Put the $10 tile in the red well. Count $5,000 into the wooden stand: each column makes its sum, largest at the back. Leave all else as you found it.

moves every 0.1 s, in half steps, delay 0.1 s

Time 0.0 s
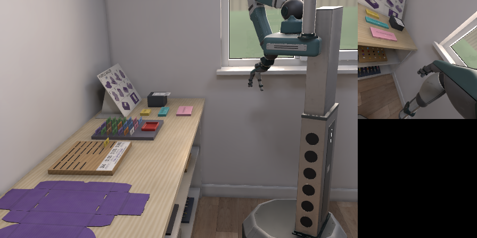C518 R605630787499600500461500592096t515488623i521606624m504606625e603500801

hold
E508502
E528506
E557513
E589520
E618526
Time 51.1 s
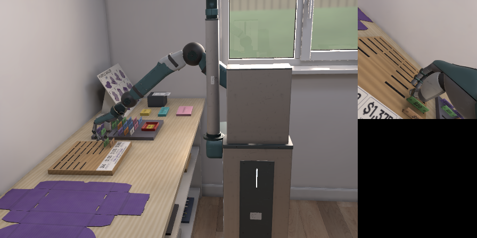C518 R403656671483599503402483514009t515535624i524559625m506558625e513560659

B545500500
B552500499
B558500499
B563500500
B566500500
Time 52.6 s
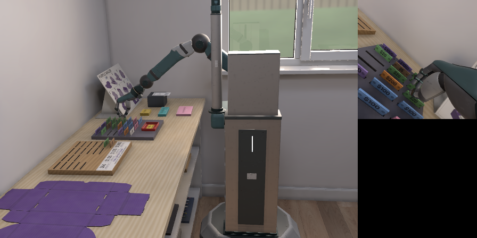C518 R415656762483599502403483515009t515535624i524559625m506558625e525560749

B512500500
hold
hold
hold
hold
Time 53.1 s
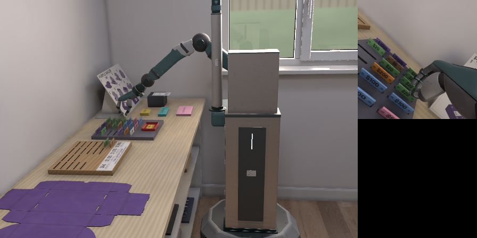C518 R416656768483599503403483515009t515535624i524559625m506558625e526560755

R500518500
R500534498
R500536498
R500526498
R500514498
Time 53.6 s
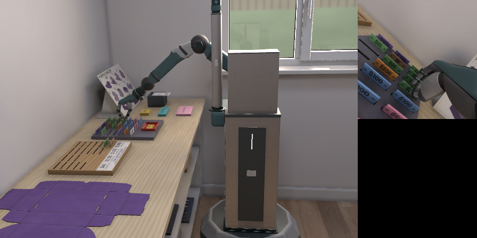C518 R416661768483599502403483515009t515535624i524559625m506558625e524563755

hold
R502500500
Rt500504500i500496500m501495500
hold
Rt500504500i500496500m500495500
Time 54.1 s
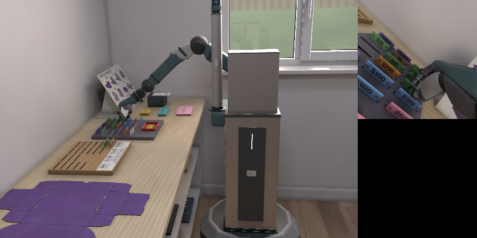C518 R416663767483599502403483514007t515536624i524558625m506557625e523564755

Rt500504500i500496500m500495500
Rt500499500i500496500m500499500
R500500500t501501500i500499500m500498499
Rt501506498m499497498
Rt501509497i499500499
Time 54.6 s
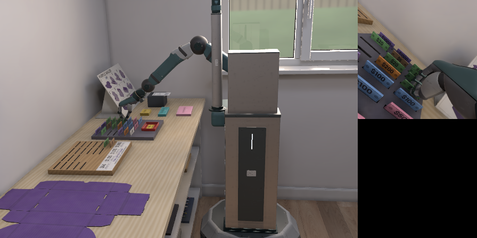C518 R416663767483599502403483514001t515537625i524553625m507553626e523564755

R500498500i499498499m500496498
R500486500i499497499
R500470502t501506498
R498446512503498495500m499495498
R494432527505498491500
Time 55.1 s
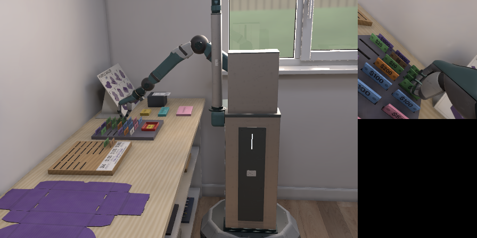C518 R416660767483599503403483514000t515539624i524554625m507553626e524562755

R490452556509498489500
R486482577511498488500
R490498556507498493500
R499500520
R503498504
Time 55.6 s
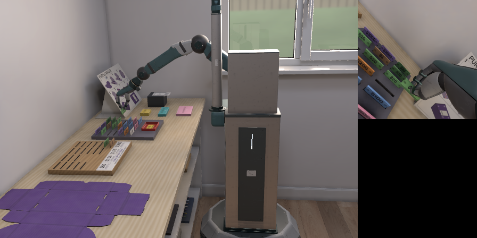C518 R413651781492599509401491512000t515539624i524554625m506552625e525563760

R500500502500500500500
hold
hold
hold
Rt499507498m500497499 B495500500
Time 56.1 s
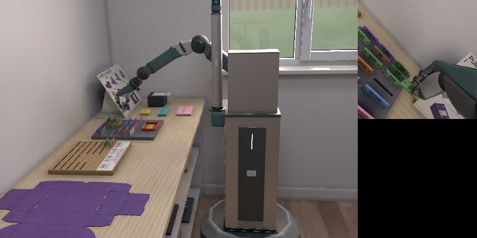C518 R413651781492599509401491512000t515539624i524554625m506552625e525563760

B485500500
B475500500
B465500500
B456500500
B449500500
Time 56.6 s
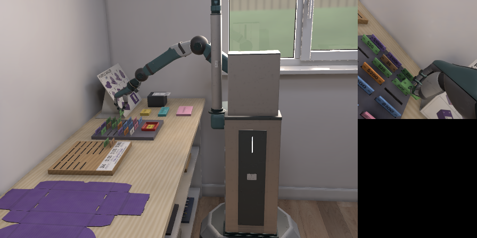C518 R412651769492599509401491512000t515539624i524554625m507553626e523563750

B443500501
B438500501
B435500500
B433500500
B433500500
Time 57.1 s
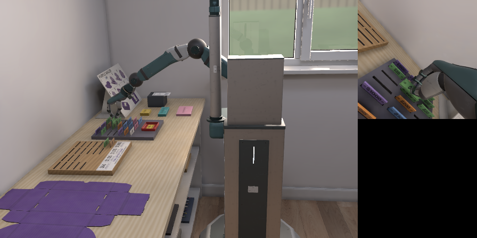C518 R407651736492599509401491511000t515539624i524554625m507553626e519563718

B435500500
R502500502 B439500500
B444500500
B451500501
B459500500
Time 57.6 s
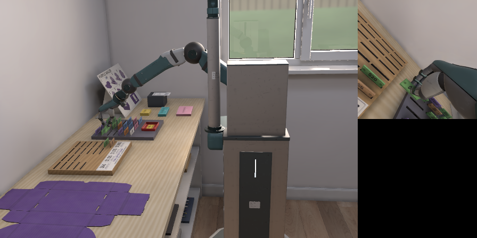C518 R403651702492599509401491511000t515539624i524554625m507553626e514563684

B468500500
B478500500
B489500500
hold
hold
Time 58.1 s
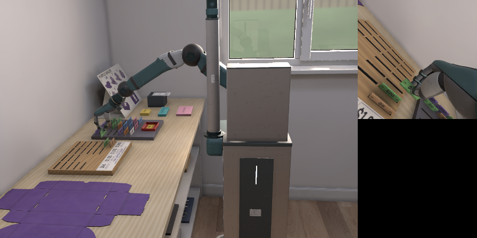C518 R401651690492599510401491511000t515539624i524554625m507553626e512563668

Rt500506498i500498499m499496497
hold
hold
hold
R497504478500496500500
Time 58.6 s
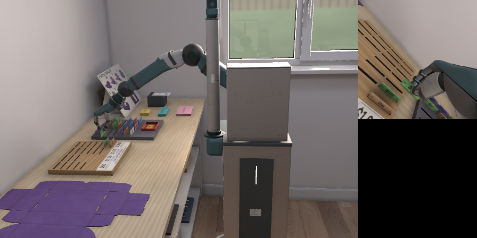C518 R401651690492599509401491511000t515539624i524554625m506553625e512563669

R497508460500492500500
R496518458502492500500
R496526468502492500500
R494528483
R493524493
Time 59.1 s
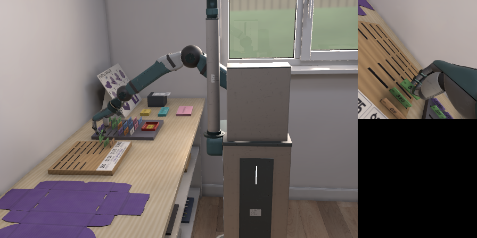C518 R400655682492599510401491505000t515539624i524554625m506553625e511564666

R492520497
R490516499
R494512497
R499510496
R502510498
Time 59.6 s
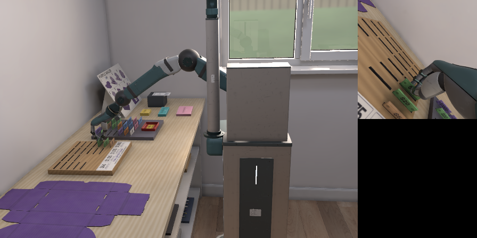C518 R398660681492599510401491505000t515539624i524554625m506553625e508568666

R502512500i499497499m500497499
hold
hold
hold
Rt500503499i500499499m500498499
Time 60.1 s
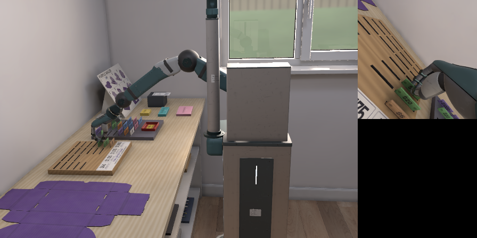C518 R398662681491599510401491505000t514539624i524554625m506553625e507569666

Rt501500500i501500500m499500500
Rt500498500i500502500m500502500
Rt500496500i500504500m500504500
Rt500497500
R500500500t500499500m500504500
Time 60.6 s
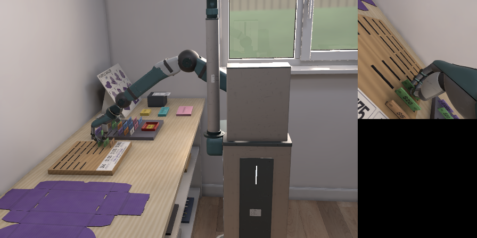C518 R398662681491599510401491505005t514536624i524557625m506556625e507569666

Rt501500500
Rt501500500
R500492500
R500480500
R486472498498502502500
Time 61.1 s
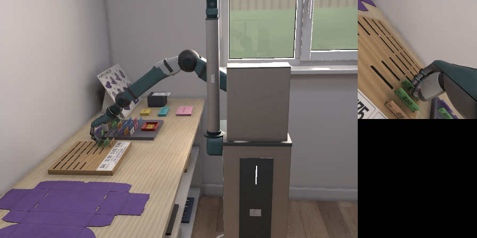C518 R398662681491599510401491505008t515535624i524558625m506559625e507569666

R457470498493508507500
R431480497489510512500
R419492497490510514500
R435498497491508511500
R467500498
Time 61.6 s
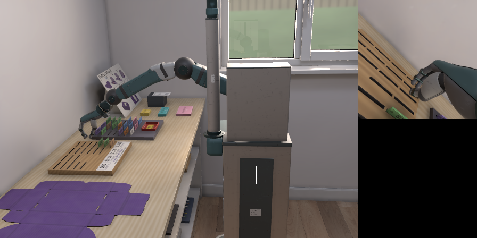C518 R383656680484599504402484513008t515535624i524558625m506559625e503577666

hold
hold
hold
B502500500
B509500500
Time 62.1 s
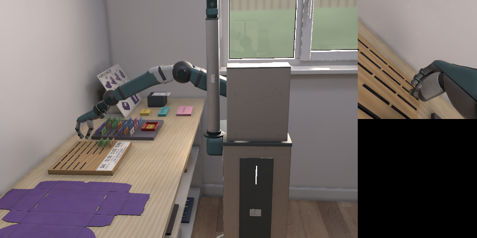C518 R380656680483598503403482514008t515535624i524558625m506559625e501581666

B520500500
B531500500
B540500500
B547500500
B554500500
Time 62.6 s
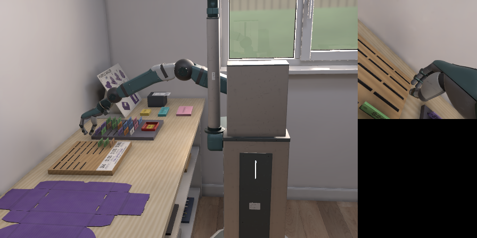C518 R382656695483598503403482514008t515535624i524558625m506559625e503581678

B560500500
B564500500
B567500500
B567500500
B565500500
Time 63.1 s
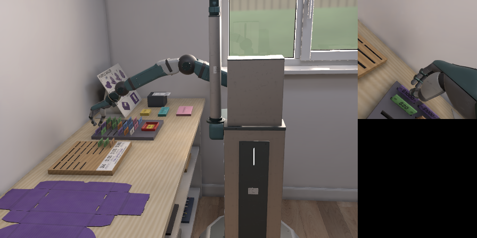C518 R387656729483598503403482514008t515535624i524558625m506559625e507581711

B563500499
B559500499
B552500500
B545500500
B537500500
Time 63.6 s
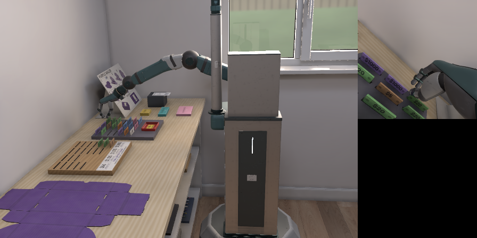C518 R391656761483598503403482514008t515535624i524558625m506559625e511581744

B527500500
B517500500
hold
hold
hold
